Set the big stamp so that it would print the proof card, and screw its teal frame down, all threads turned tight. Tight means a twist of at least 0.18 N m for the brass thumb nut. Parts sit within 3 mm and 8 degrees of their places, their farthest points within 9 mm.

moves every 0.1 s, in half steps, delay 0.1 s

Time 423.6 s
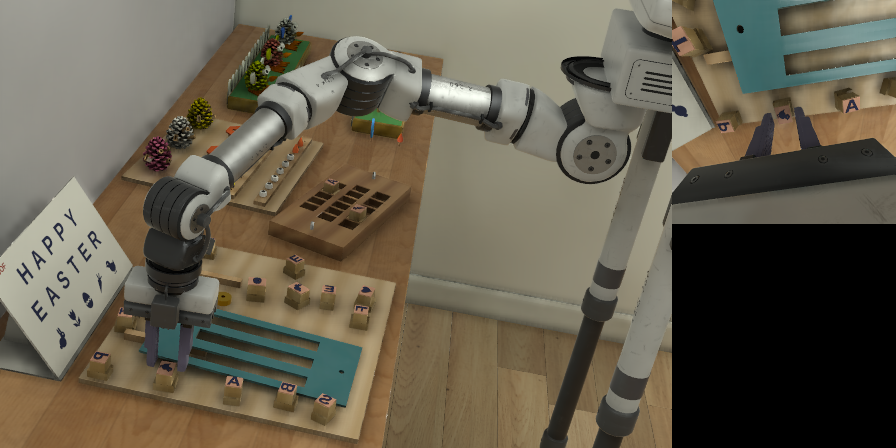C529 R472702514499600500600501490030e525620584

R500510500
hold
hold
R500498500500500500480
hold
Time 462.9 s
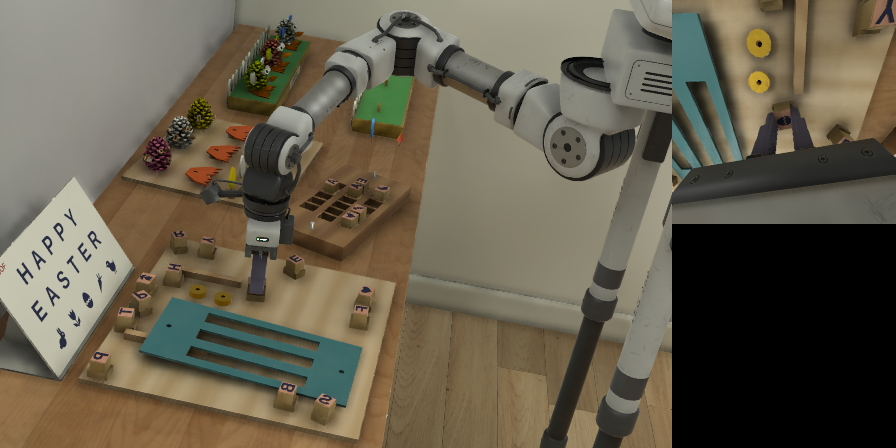C529 R498705573500600500497500600020e547625646

R506448509500508500500
R513434522500518498500
R526444544500534500500
R538466563500550500500
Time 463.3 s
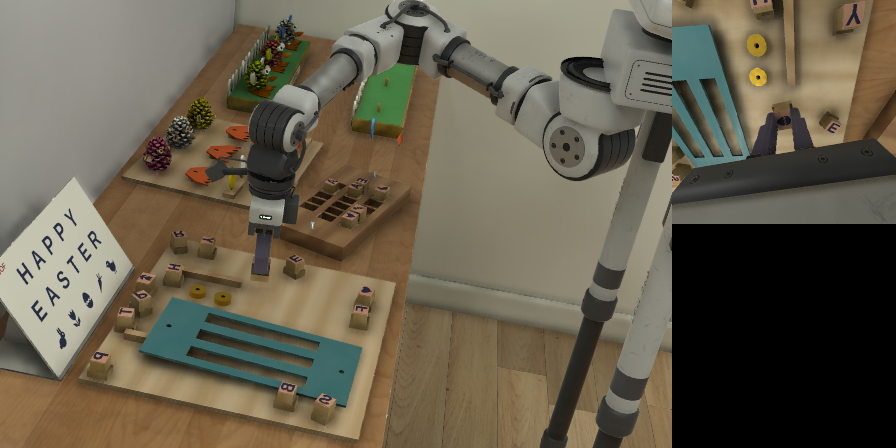C529 R500695575500600500504500600020e550619648

R546486574500560498500e569484553
R547494578500564498500e574488552
R547498578500564500500e577486547
R550498579502564500500e581482542
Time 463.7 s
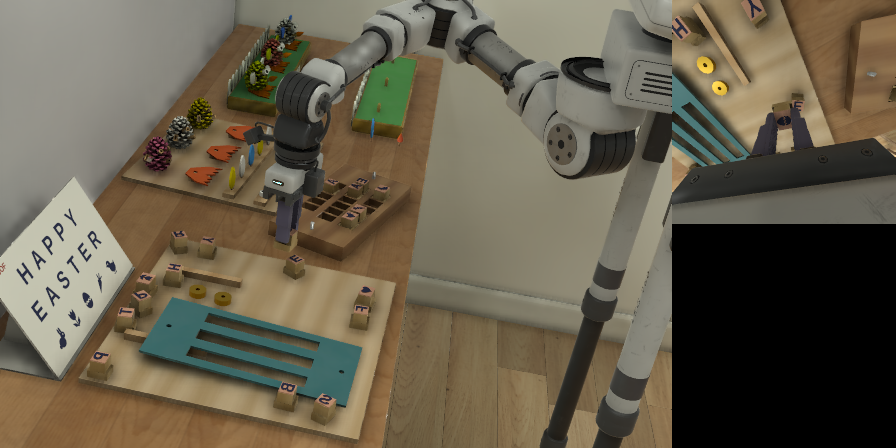C529 R509690590500600500546500589020e565615659

R550500579502564500500
R548500580500564498500
R547498578500564498500
R549498577500564500500
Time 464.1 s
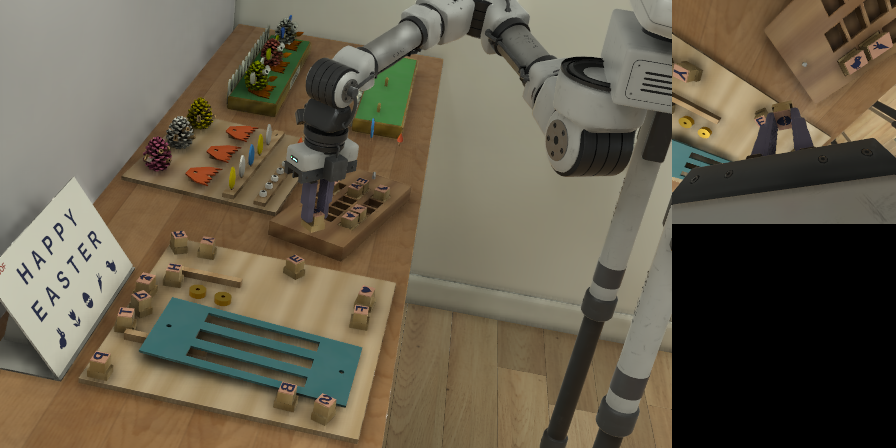C529 R520690607500600500582500557020e583611668

R550498579500564500500
R548498580500564500500
R547498578500564500500
R547498578502562500500
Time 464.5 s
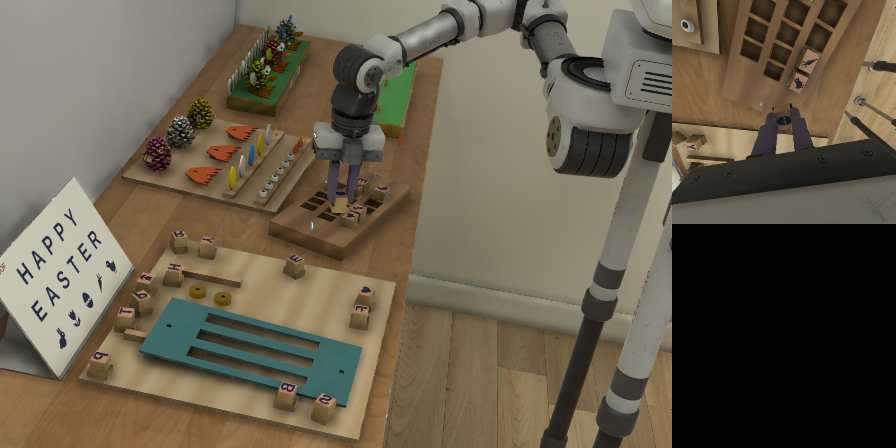C529 R530690624500600499599500511020e604608672

R547500576502560498500
R543504569500556498500
R531520551500542500500
R522538534500526500500e528522504
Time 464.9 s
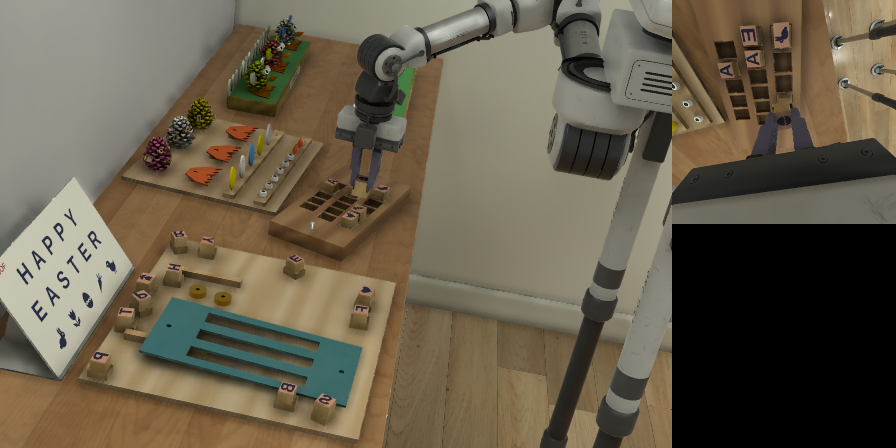C529 R540690640501600500594499466020e621605671

R510542516500514500500
R501534506
R500518500
hold
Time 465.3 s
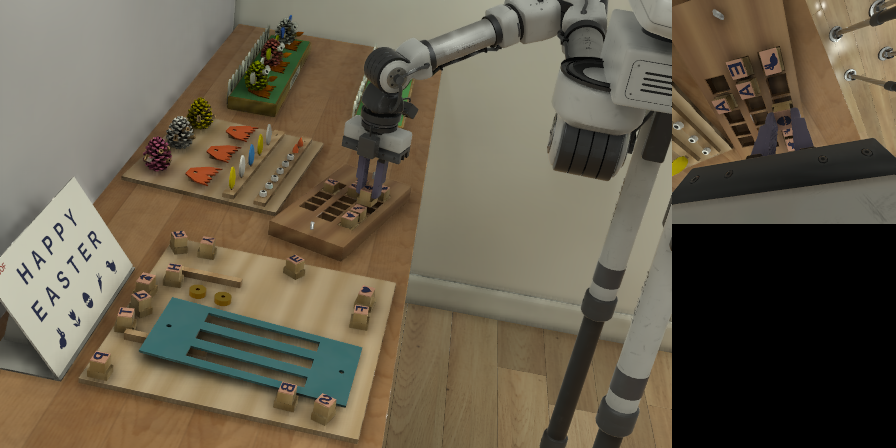C529 R543698645500600499589499454020e624609672

hold
hold
hold
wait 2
R498510500
